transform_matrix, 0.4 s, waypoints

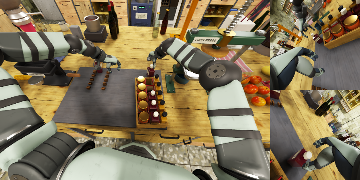R 676 22 157, 0 0 -100, 89 46 0, 67, tips 12 0 104, 20 79 105, 5 79 105, -9 34 55. L 533 239 181, 0 0 -100, -70 71 0, 36, tips 13 -15 105, 20 -63 106, 6 -63 105, -8 -34 55. Base. Head 13 56. Camera 125 17 621, 55 12 -83, 22 -98 0
right matrix: -0.458 0.889 0.001 0.676 0.889 0.458 0.003 0.022 0.002 0.002 -1.000 0.157; gripper: 0.067; thumb: 0.012 0.000 0.104; index: 0.020 0.079 0.105; middle: 0.005 0.079 0.105; ring: -0.009 0.034 0.055
left matrix: -0.712 -0.702 0.000 0.533 -0.702 0.712 -0.005 0.239 0.003 -0.003 -1.000 0.181; gripper: 0.036; thumb: 0.013 -0.015 0.105; index: 0.020 -0.063 0.106; middle: 0.006 -0.063 0.105; ring: -0.008 -0.034 0.055
base: 0.000 0.000 0.000
head: 0.222 0.971

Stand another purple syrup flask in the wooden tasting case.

right matrix: -0.460 0.888 0.002 0.676 0.888 0.460 0.002 0.023 0.001 0.003 -1.000 0.157; gripper: 0.066; thumb: 0.013 0.000 0.104
left matrix: -0.356 -0.934 0.002 0.609 -0.934 0.356 -0.005 0.364 0.004 -0.004 -1.000 0.178; gripper: 0.035; index: 0.019 -0.063 0.106
